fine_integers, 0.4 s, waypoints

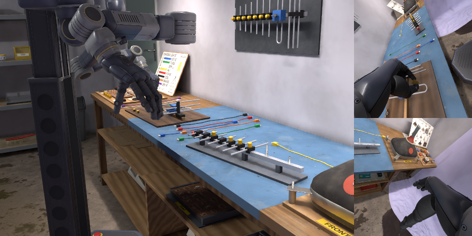R 291 -459 264, 0 0 -100, 94 -34 0, 96, tips 15 -12 123, 21 106 124, 4 106 125, -13 107 122, -28 104 102. L 165 457 132, 3 -3 -100, -76 65 -5, 1, tips 15 -36 124, 16 -61 125, 7 -45 63, -10 -43 56, -22 -42 51. Base. Camera 464 -1270 452, -9 97 -24, 100 9 -4
29116,-45932,26412,-25676,-18037,28,9600,1496,-1205,12306,2111,10566,12423,396,10633,12532,-1254,10669,12163,-2815,10436,10223,16459,45716,13163,-13040,28381,-656,120,1529,-3643,12396,1599,-6062,12543,689,-4464,6309,-1038,-4252,5578,-2190,-4167,5103,0,0,0

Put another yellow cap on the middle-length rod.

29116,-45948,26401,-25670,-18036,14,9600,1492,-1200,12307,2113,10562,12425,393,10631,12533,-1256,10666,12164,-2816,10434,10224,24848,33338,13207,-13441,28081,-769,0,1730,-4644,12096,1727,-4988,12196,687,-4476,6317,-1061,-4276,5550,-2127,-4106,5102,-3,4,2
